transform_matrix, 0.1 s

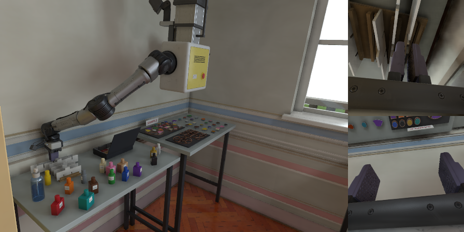R 281 -300 1442, 0 0 -100, 0 100 0, 94. L 459 592 893, 0 0 -100, 99 -17 0, 9. Base. Camera -643 1210 1476, 48 -84 -26, -85 -52 7
right matrix: -1.000 0.001 0.000 0.281 0.001 1.000 0.000 -0.300 0.000 0.000 -1.000 1.442; gripper: 0.094
left matrix: 0.165 0.986 0.003 0.459 0.986 -0.165 0.000 0.592 0.001 0.003 -1.000 0.893; gripper: 0.009
base: 0.000 0.000 0.000

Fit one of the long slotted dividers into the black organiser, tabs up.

right matrix: -1.000 0.002 0.000 0.280 0.002 1.000 -0.001 -0.300 0.000 -0.001 -1.000 1.442
left matrix: 0.165 0.986 0.003 0.458 0.986 -0.165 0.001 0.592 0.001 0.003 -1.000 0.893; gripper: 0.000
